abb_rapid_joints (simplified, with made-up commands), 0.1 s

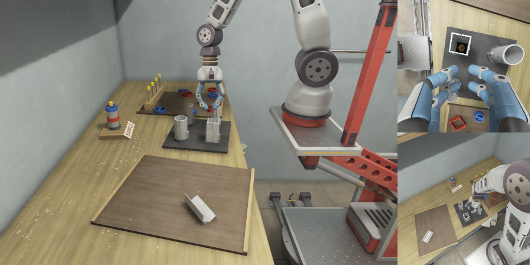R joints 13 16 136 18 32 -31, 623 -36 135, -2 18 -98, 100 5 -1, 17, tips 18 -16 146, 18 16 146, -18 16 146, -18 -16 146. Torso joints 441. Base. Camera 672 915 531, -1 -88 -48, -100 0 1
MoveAbsJ [12.6,16.3,135.8,18.1,32.5,-31.3], v10, fine, tool0;
g_MoveTo 16.9;
Set_thumb [18.4,-16.4,146.3];
Set_index [18.4,16.4,146.2];
Set_middle [-18.4,16.1,146.2];
Set_ring [-18.4,-15.7,146.4];
Set_torso [440.8];
Set_base [0.0,0.0,0.0];

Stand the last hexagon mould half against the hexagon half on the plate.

MoveAbsJ [8.1,18.9,133.5,30.0,36.9,-41.4], v500, fine, tool0;
g_MoveTo 17.4;
Set_thumb [18.4,-17.0,146.2];
Set_index [18.4,17.0,146.1];
Set_middle [-18.4,16.1,146.3];
Set_ring [-18.4,-16.0,146.2];
Set_base [0.0,-0.2,0.0];
